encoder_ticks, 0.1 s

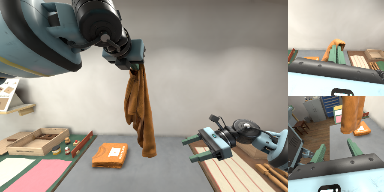R joints 96 60 -78 102 -38 57 -65, 460 -155 374, -1 91 -42, 100 2 3, 70. L joints 141 26 -79 96 -113 80 62, 517 60 695, 92 -17 -35, -19 -98 -2, 3. Torso joints 498. Base. Head 3 14. Camera 133 5 674, 97 5 -24, 5 -100 0
3140,2727,1159,3206,1620,2699,1312,70,3655,2343,1145,3142,757,2961,2758,3,498,0,0,2048,2083,2207

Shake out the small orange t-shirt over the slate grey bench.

3140,2724,1159,3202,1620,2700,1312,70,3594,2378,1111,3265,681,2956,2856,5,499,0,0,2048,2083,2209
